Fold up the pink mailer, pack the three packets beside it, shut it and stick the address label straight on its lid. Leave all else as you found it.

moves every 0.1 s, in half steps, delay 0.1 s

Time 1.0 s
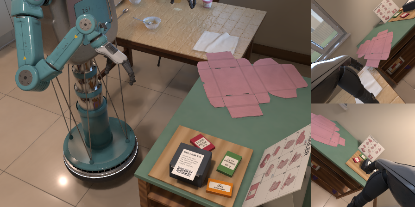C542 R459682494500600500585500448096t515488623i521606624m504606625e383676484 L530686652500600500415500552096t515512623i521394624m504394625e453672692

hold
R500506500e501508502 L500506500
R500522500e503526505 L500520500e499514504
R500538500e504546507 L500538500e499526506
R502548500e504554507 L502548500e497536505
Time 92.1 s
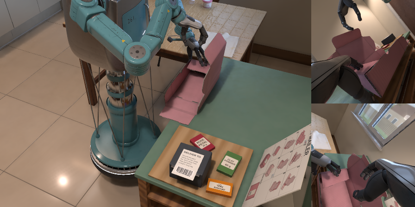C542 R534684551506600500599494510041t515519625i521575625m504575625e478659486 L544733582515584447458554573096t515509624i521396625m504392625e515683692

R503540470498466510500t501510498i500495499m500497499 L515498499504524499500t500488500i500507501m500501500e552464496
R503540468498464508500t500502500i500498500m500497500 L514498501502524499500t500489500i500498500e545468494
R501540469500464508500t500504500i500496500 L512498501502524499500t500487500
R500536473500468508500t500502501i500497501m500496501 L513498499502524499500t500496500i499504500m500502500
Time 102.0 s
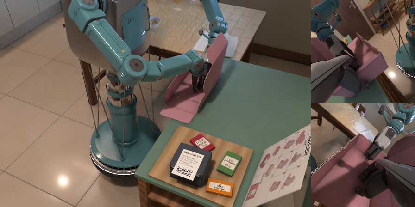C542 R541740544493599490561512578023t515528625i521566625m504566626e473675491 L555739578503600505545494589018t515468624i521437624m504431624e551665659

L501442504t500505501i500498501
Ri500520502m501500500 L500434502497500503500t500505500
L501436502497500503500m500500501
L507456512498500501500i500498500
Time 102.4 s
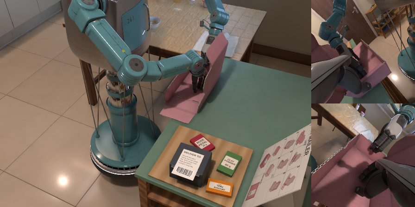C542 R541740544493599490561512578023t515528625i521566625m504566626e473675492 L555727578501600501545499590021t515471625i521436625m504435624e552660664

Ri500519502 L514480520
L510504517
L504520507m500499500
Rm499500500 L502518500
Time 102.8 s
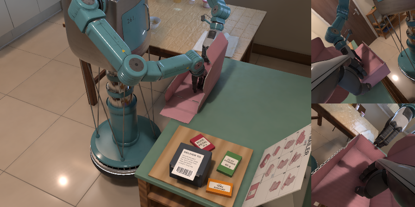C542 R541740544493599491561512578022t515528625i521566625m505566626e473675492 L556723582501600500544499590023t515472624i521434625m504434625e552657668

hold
Li501499501m500497502
Ri501518503
L502506500m500497503
L500498498m499496503
L499492496
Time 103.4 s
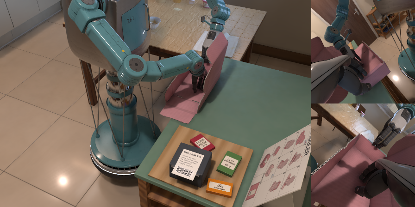C542 R541740544493599491561512578022t515528625i521565626m504566625e473675492 L556724581501600500544500590023t515472624i521434626m504436624e552658668

Ri501519502 L495494486m499495502
L494504482m500498500
L497526487m500501499
L502546492
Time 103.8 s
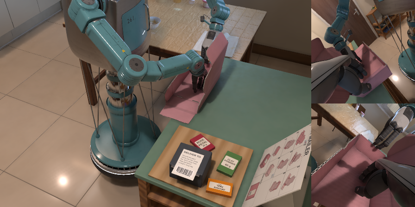C542 R541740544493599491561512578022t515528625i521565626m504566625e473675492 L555724579501600500544499590025t515472624i522433626m504431626e552659665

Ri501519501 L505554497e497518485
L505554497
L503550497
L502546500
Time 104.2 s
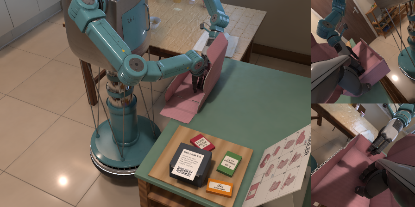C542 R541740544493599491561512578022t515528625i521566625m504566625e473675492 L555733578500600500545499590024t515472624i522433626m504433626e552662663

L502528500
hold
Rm501500500
hold
